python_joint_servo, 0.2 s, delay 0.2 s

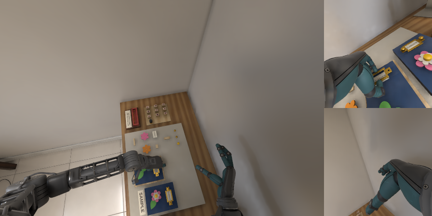R joints -46 14 -10 138 -7 -2 63, 372 -126 343, 62 68 -38, 77 -44 46, 96, tips 15 -12 123, 21 106 124, 4 106 125, -13 107 122. L joints 1 40 -52 108 36 -41 -12, 297 81 52, -8 -1 -100, -49 87 3, 16, tips 18 -25 107, 17 -68 108, 6 -45 64, -10 -43 57. Torso joints 573. Base. Camera 223 20 901, 48 15 -87, 31 -95 0
right.servo_j([-0.797, 0.237, -0.170, 2.407, -0.126, -0.043, 1.094])
right.gripper.move(0.096)
right.move_thumb(0.015, -0.012, 0.123)
right.move_index(0.021, 0.106, 0.124)
right.move_middle(0.004, 0.106, 0.125)
right.move_ring(-0.013, 0.107, 0.122)
left.servo_j([0.009, 0.703, -0.913, 1.879, 0.630, -0.719, -0.218])
left.gripper.move(0.016)
left.move_thumb(0.018, -0.025, 0.107)
left.move_index(0.017, -0.068, 0.108)
left.move_middle(0.006, -0.045, 0.064)
left.move_ring(-0.010, -0.043, 0.057)
torso.move(0.573)
base.move(0.000, 0.000, 0.000)

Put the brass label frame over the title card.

left.servo_j([0.011, 0.695, -0.920, 1.854, 0.630, -0.706, -0.229])
left.gripper.move(0.001)
left.move_thumb(0.019, -0.037, 0.103)
left.move_index(0.019, -0.056, 0.103)
left.move_middle(0.006, -0.045, 0.063)
left.move_ring(-0.010, -0.043, 0.056)
